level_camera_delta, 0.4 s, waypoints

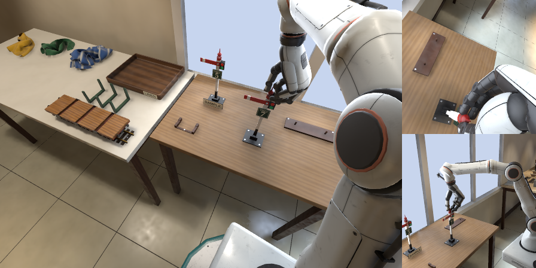R 254 450 530, -32 91 28, 70 42 -58, 13, tips 21 50 176, 33 82 176, 9 86 178, -14 60 81, -31 59 74. Base. Camera 738, 0 80 60, 100 0 0

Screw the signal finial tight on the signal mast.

R498501501499601502488t502525491i499494498m499484493r500501498l500501499 B500501500
